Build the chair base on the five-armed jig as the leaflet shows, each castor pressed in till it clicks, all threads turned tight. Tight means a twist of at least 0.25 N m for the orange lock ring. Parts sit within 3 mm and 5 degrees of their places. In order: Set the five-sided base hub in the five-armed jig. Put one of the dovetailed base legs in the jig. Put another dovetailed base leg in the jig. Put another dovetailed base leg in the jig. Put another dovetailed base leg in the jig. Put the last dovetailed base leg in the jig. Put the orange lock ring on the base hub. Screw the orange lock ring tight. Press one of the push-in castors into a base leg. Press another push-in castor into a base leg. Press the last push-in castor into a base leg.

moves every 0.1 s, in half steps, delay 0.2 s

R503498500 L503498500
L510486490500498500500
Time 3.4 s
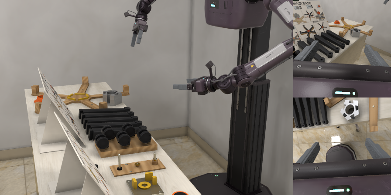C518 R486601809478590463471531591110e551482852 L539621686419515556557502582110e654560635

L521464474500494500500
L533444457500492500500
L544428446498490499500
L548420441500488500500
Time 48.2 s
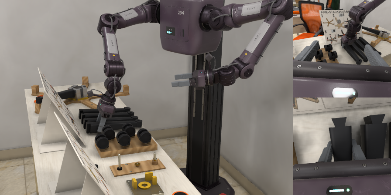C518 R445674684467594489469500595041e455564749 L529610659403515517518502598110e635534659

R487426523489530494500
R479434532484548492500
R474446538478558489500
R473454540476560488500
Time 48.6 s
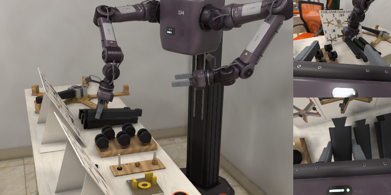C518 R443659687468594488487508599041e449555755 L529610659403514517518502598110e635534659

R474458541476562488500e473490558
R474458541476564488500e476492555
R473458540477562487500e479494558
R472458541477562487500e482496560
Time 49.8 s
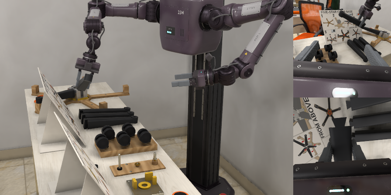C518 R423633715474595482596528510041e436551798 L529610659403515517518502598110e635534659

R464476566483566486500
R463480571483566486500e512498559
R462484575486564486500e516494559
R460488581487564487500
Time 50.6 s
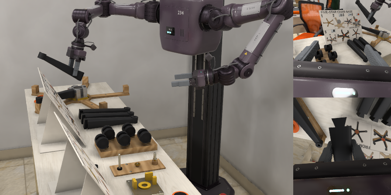C518 R406626747477596486558502419041e442551826 L529610659403515517518502598110e635534659

R454512607494562485500
R456516611495558483500
R459524611497550482500
R462532611498542480500
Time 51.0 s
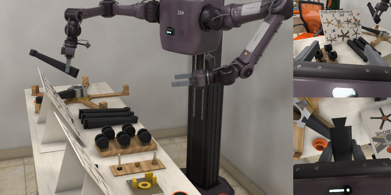C518 R394629774485598492506493400041e449553838 L529610659403515517518502598110e635534659

R467538607499532476500
R472542604500524472500e483502473
R478542590503516474500e471500456
R480538579502512478500e467504442
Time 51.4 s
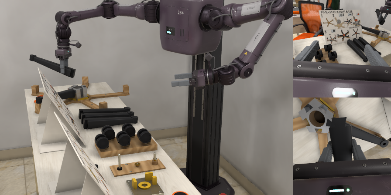C518 R387637795500600492480493402041e449555839 L529610659403515517518502598110e635534659

R483540569502510481500e464510424
R489550555503508484500e463522406
R491550536504506493500e473538416
R493538518e488536451
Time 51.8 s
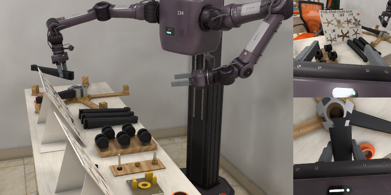C518 R383647811518598492471498404041e442556826 L529610659403515517518502598110e635534659

R501524506e495522478
R503508503e498510490
Re498502496
Re497500497
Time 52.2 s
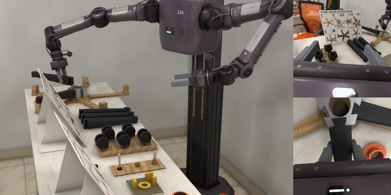C518 R382656815520598493469500405041e439563814 L529610659403515517518502598110e635534659

Re497500497
Re497500497
Re497500497
Re497502497
R504496498
R504500498
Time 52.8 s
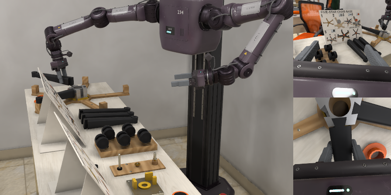C518 R382656815520598493469500405041e439563814 L529610659403515517518502598110e635534659

R503502497500500500500e497506482
R503504500e495508481
R503506500e498506490
R503508503e498508493
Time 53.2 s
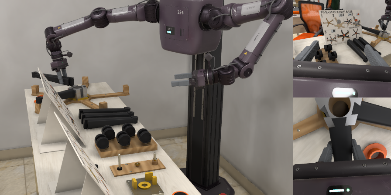C518 R382656815520598493469500405041e439563813 L529610659403515517518502598110e635534659

R502508501e496508492
R502506501e496508492
R503506500e498508493
R503510500e499510492
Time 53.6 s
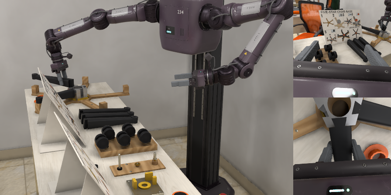C518 R382659815520598493469499405041e439565811 L529610659403515517518502598110e635534659

R502508501e500508490
R502506501e502508491
R503506500e499508492
R503506500e499508492
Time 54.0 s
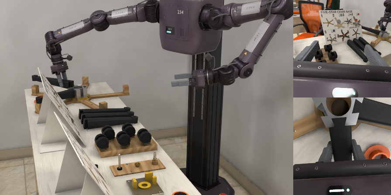C518 R382661815520598493469500405041e439567810 L529610659403515517518502598110e635534659

R502506501e499508492
R502506501e501508493
R503506500e501508493
R503508500e501508493
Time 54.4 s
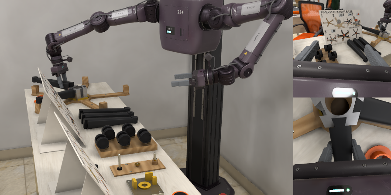C518 R382664815520598493469500405041e439569808 L529610659403515517518502598110e635534659

R503508500e501510493
R502506501e501510493
R502506501e501508493
R503506500e501508493
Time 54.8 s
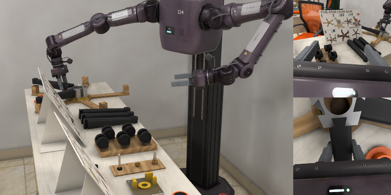C518 R382666815520598493469500405041e439570807 L529610659403515517518502598110e635534659

R504506501e499510492
R503506500e501508493
R503506500e502508494
R503508500e502508494
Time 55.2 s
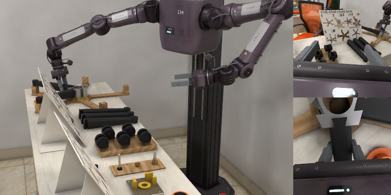C518 R382668815520598493469500405041e439572806 L529610659403515517518502598110e635534659

R502506501e501506496
Re501506496
R502498501
hold
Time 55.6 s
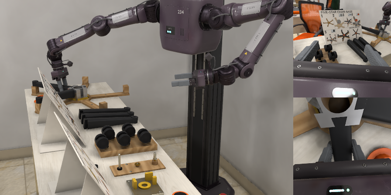C518 R382670815520598493469499405041e440573806 L529610659403515517518502598110e635534659

R504498501
hold
hold
hold
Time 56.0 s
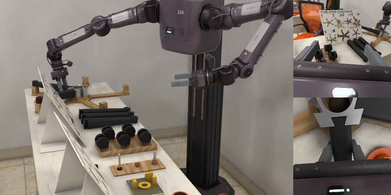C518 R382670815520598493469500405041e440573806 L529610659403515517518502598110e635534659

R503498500500500500517
R504500501
hold
hold
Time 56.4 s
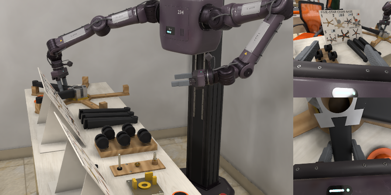C518 R382670815520598493469500405041e440573806 L529610659403515517518502598110e635534659

R503496500
R503484500
R504466501
R504448501e494456526
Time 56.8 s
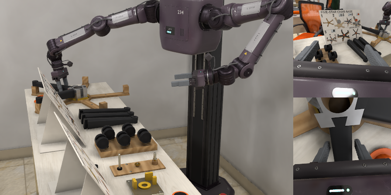C518 R382670815520598493469500405058e440573806 L529610659403515517518502598110e635534659

R505434497499498502500e496436549
R511440486498488506500e507434573
R516458474497474513500
R516468464496466517500
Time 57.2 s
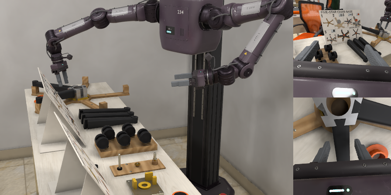C518 R382658814519598493471499404058e439564813 L529610659403515517518502598110e635534659

R519478451497456523500
R522490438499444530500
R527496429501434534500
R533496418504424537500
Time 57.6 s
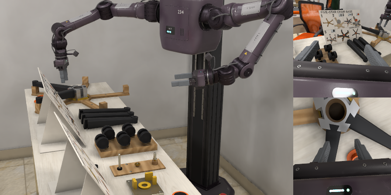C518 R385653805505600495501495400058e445555832 L529610659403515517518502598110e635534659

R539496411508416535497
R546494403512414530500
R550496401515412525500
R554498399518410520500
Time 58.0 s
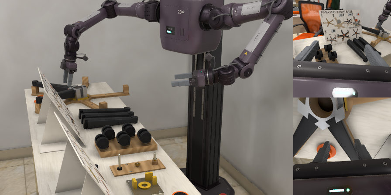C518 R393652787481598495558507419058e451554841 L529610659403515517518502598110e635534659

R558498400519410515500e473496457
R561498400518410510500e467490445
R562496401518412507500
R564498402519412505500
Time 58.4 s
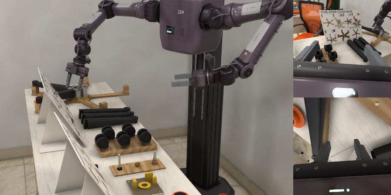C518 R404652764472596491594526476055e447554835 L529610659403515517518502598110e635534659

R564498402521412506500
R566498404519410508500e472488410
R569498406520410511500
R569496409523412513500
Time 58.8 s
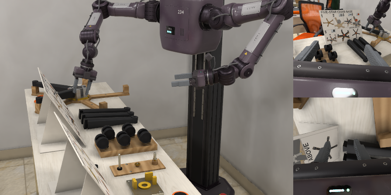C518 R418651741474596487585528545055e440552820 L529610659403515517518502598110e635534659

R569496412524412515500
R569496415526414516500e503482379
R567498421525418517500e513482376
R560498430524426515500
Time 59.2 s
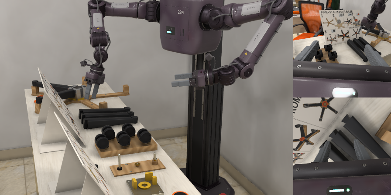C518 R433651721474596487532521592055e436550797 L529610659403515517518502598110e635534659

R550506442523438513500
R531522456515454510500
R512536469511470506500
R499536486506484502500
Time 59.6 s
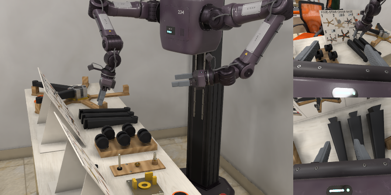C518 R446652706469595489479504598055e441547773 L529610658403514517518502598110e635534659

R494528495
R494514501
hold
hold
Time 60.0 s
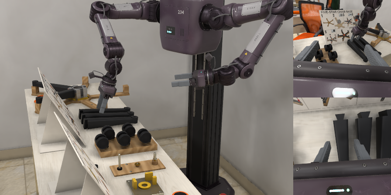C518 R445659702469595490469500595055e443551765 L529610659403515517518502598110e635534659

hold
R494514501
R490532500
R488540498
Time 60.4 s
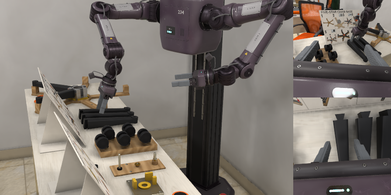C518 R445660702469594490469500595055e443551765 L529610659403515517518502598110e635534659

R488542496
R487542497e509526486
R486542499e510522485
R488536498e508526491
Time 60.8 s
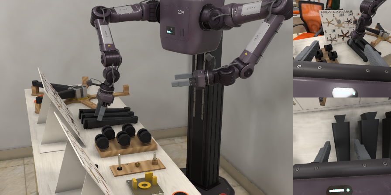C518 R443669701469595490469500595055e444557764 L529610659403515517518502598110e635534659

R491530498e505530497
R494516501
hold
hold
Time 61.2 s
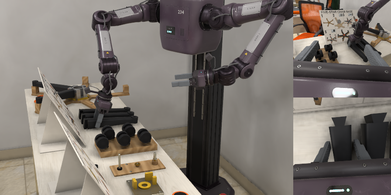C518 R440677700469595490469500595055e446562762 L529610659403515517518502598110e635534659

R500498503499500502474
hold
R500500503
hold
hold
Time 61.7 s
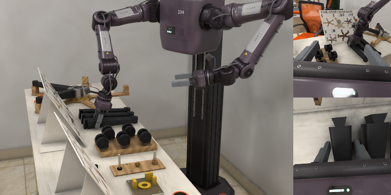C518 R440677700468594490469500595055e446562762 L529610659403515517518502598110e635534659

hold
hold
hold
R500480503
R500462503
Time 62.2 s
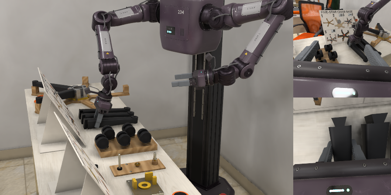C518 R440677700468594490469500595041e446563762 L529610659403515517518502598110e635534659

R499444502
R498432509500496497500
R484434526498488496500
R472444544497478495500
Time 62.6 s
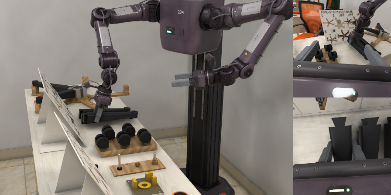C518 R440668700468594489468500595041e444558764 L529610659403515517518502598110e635534659

R460460568497468495500
R453470586500460497500e474486623
R453474596506458502500e484504627
R454474597511460509500e499498612
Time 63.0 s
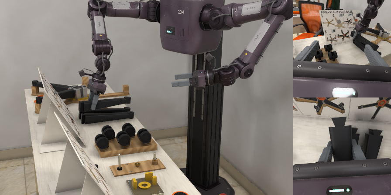C518 R433658712474595482450503587041e438549781 L529610659403514517518502598110e635534659

R459476598515462510500e507498599
R466478596516464508500e512502590
R472480585514468509500e516510582
R479484573512474507500e517508565
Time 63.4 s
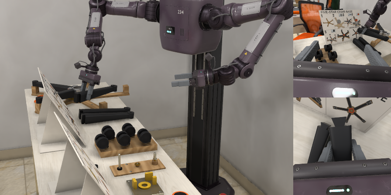C518 R423652733474595482426493567041e437549808 L529610659403515517518502598110e635534659

R484488557512482504500
R490490538507488504500
R496494520504492501500
hold
